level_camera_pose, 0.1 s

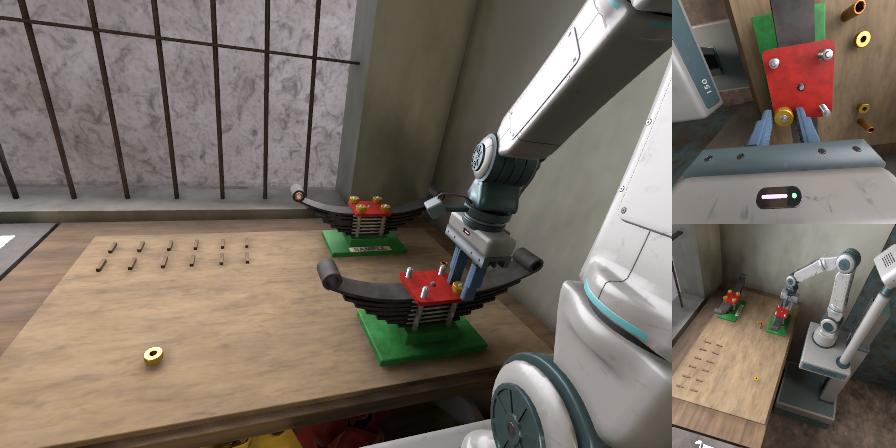R 255 317 456, 0 100 0, -20 0 98, 34. Base. Camera 462, 5 44 90, 99 -11 0
R564579364500600500480500598034 B500500500

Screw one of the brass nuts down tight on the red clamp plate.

R564579364500600500460500592034
